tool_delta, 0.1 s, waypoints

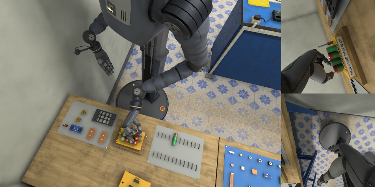R -200 776 526, 61 37 -70, -21 93 31, 96, tips 15 -12 123, 21 106 124, 4 106 125, -13 107 122, -28 104 102. L -29 764 130, 43 42 -80, 88 0 47, 14, tips 15 -26 124, 15 -68 126, 7 -43 70, -10 -41 64, -22 -40 57. Base. Camera 847, -1 90 44, 100 1 0

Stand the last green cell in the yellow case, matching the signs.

R500500500500500500500 L485502495500500500499t500500500i500501500m500500501r500500501l500500501 B500500500
